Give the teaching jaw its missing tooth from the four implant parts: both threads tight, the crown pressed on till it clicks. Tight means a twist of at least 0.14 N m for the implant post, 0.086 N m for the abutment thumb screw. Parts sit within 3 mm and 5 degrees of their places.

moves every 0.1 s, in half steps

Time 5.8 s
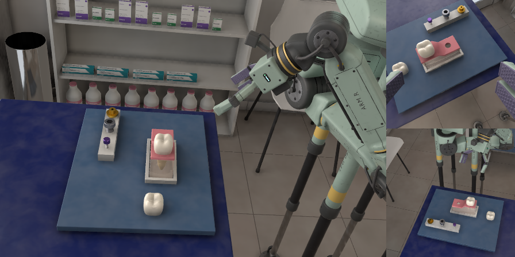C538 R530628436439577521541507591120e623650405

R500500500500500500460
R481500507509484491460
R451502516524460478460
R422504526537440467460
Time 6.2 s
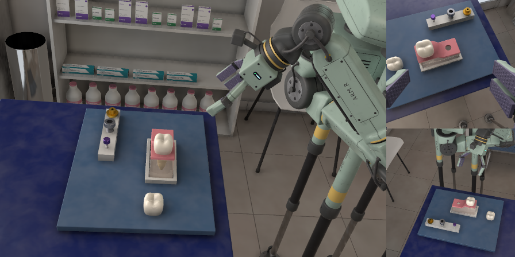C538 R523629438444581519523493597104e621643405

R412506529541428463460
R407508531539420461460
R405510533535414461460
R407514533531414464463e398412520
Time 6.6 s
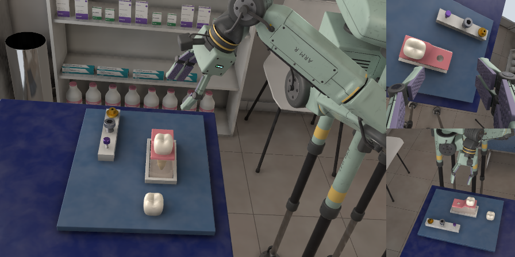C538 R504631445460590514462470587068e607618407

R405516533529410466500e361464508
R405522531525408466500e345496506
R405526531520408467500e348504517
R411534531516408469500e365494532
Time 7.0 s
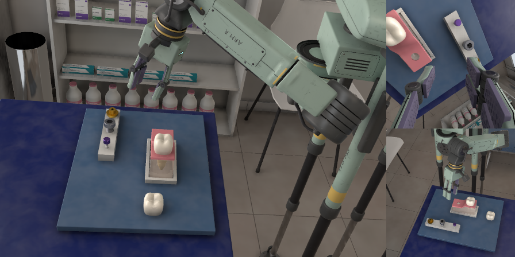C538 R484635451476597509411475538045e577613410

R413542532512406471500e388480544
R422552528506406472500e404472551
R432558525502410474500
R448562518500420478500
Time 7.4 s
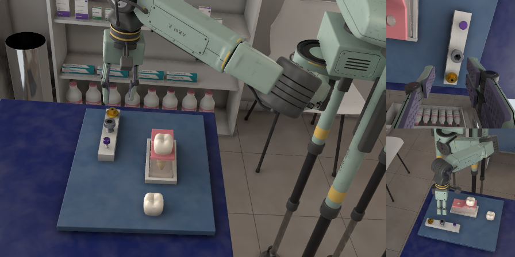C538 R469646457493600502404494474045e555609420

R467562512497432484500
R484554505497452490500
R494544502498476496500
R498528502500492500500
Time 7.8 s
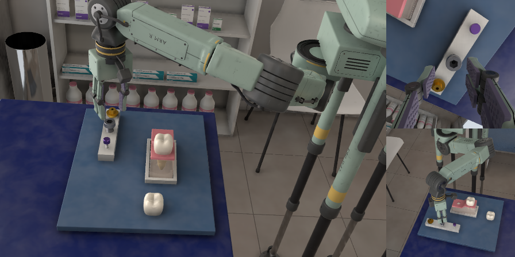C538 R466657458500600500415500447045e548609424

hold
R500502500500500500500
hold
hold
R498508498
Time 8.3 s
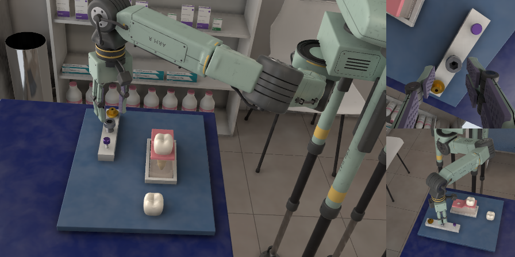C538 R466658458500600500415500447045e548610424

R494520494
R492528493
R496530496
R500522500
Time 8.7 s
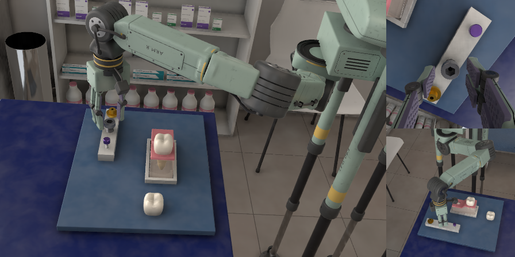C538 R465664457500600500415500447045e548612423

R500514500500498500500
R500508500
R500504500
hold
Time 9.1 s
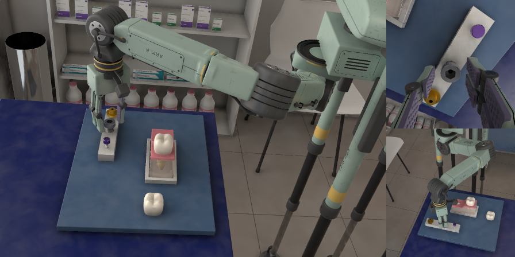C538 R465665457500600500416500446045e548613423

R500500500500500500460
R500500500500500500460
R500500500500500500460
R500500500500500500462
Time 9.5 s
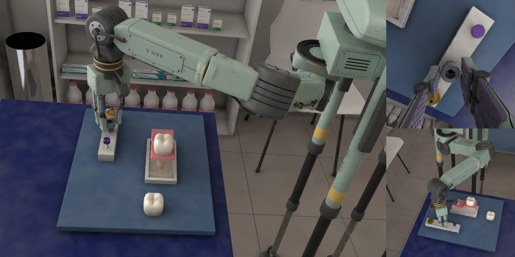C538 R465665457500600500416500446025e548613423

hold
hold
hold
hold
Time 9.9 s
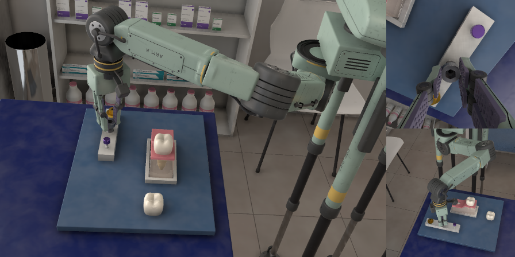C538 R465665457500600500416500446024e548613423

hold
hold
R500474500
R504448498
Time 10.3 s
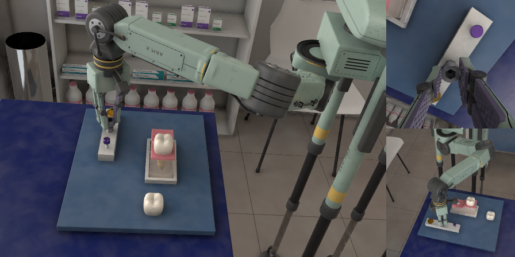C538 R465662457500600500416500446024e548612423

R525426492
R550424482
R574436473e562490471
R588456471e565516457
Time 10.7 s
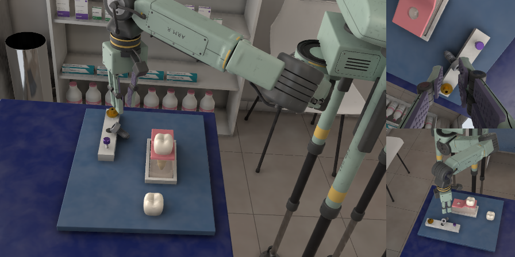C538 R476648453499600500416499446019e556607421

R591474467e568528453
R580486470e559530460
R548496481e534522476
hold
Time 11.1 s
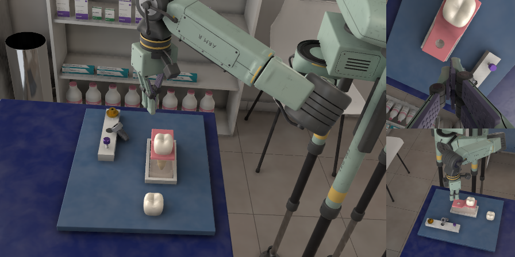C538 R490645448499600500416499446000e568612413

R500502500
R498500500500502500540
R488494505500536500540
R473488510498578496540
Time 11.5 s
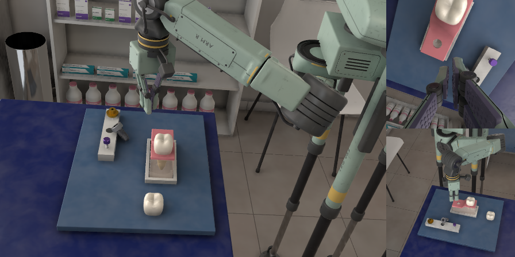C538 R488644449500600500408500462008e567613413

R463494517498600494537
R458504519498606494500e444504522
R459512517501608492500e448504524
R459514517503608492500e454496527
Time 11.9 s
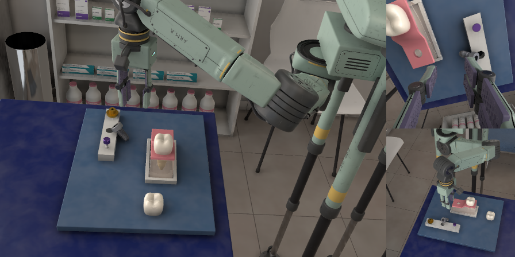C538 R479645452505600498407505536042e555614418

R459520517505610492500e456504525
R461522517504610494500e458506523
R463526515505608492500e464508521
R465530513507608492500e462510521
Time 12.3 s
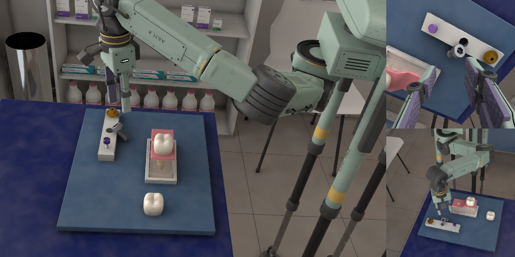C538 R471650456509599496461507592041e545616423

R471536512509610491500e473506518
R477540510509606491500e473514514
R483536507509586493500e483516507
R490536505506562496500e494504504
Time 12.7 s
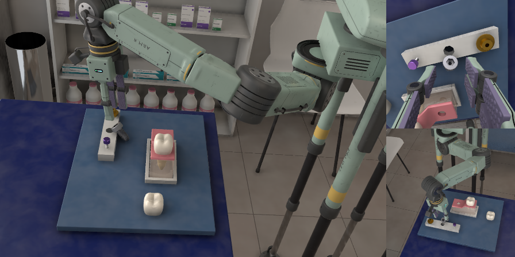C538 R467658458513599495528501596041e539618426

R496524500504532498500e500494502
R500508500502512500500
hold
hold
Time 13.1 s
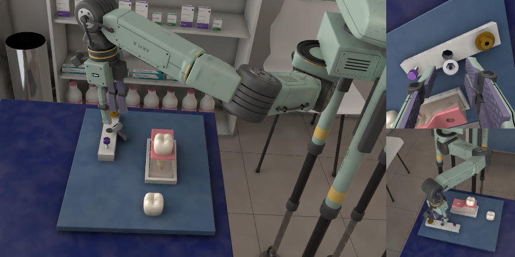C538 R466660458513599495538500593041e540618426

R500512498
R502524498500498500500
R504530498
R504526500
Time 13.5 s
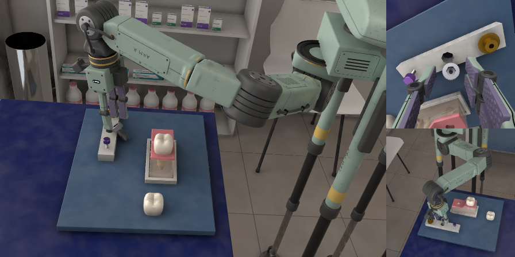C538 R467664457513599495537500593041e540619425

R502522500
R502518498
R502512498
R502510498
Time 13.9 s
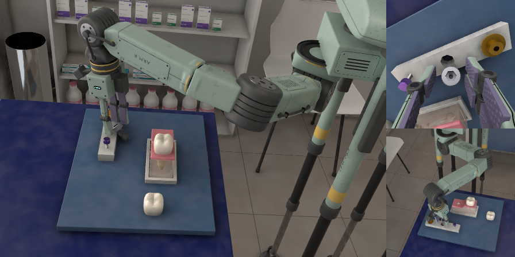C538 R467668457513599495537500593041e541621424

hold
R500502500
R500500502500500500460
R500500502500500500460
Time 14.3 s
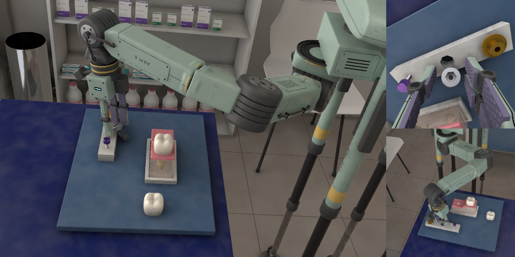C538 R467668457513599495537500593038e541622424

R500500500500500500460
hold
hold
hold
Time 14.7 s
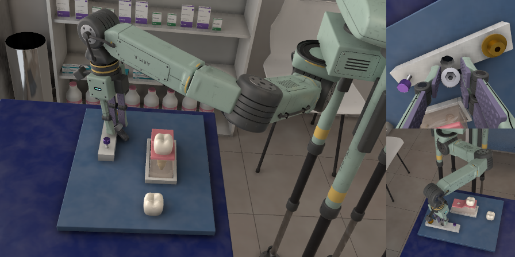C538 R467668457513599495537500593027e541622424

hold
hold
hold
hold
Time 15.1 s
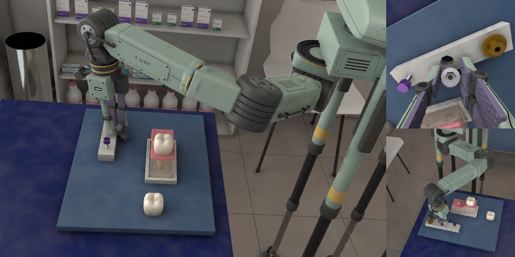C538 R467668457513599495537500593026e541622424

R500472500
R504446498498496504500
R521426492490476521500
R539422483483452543500
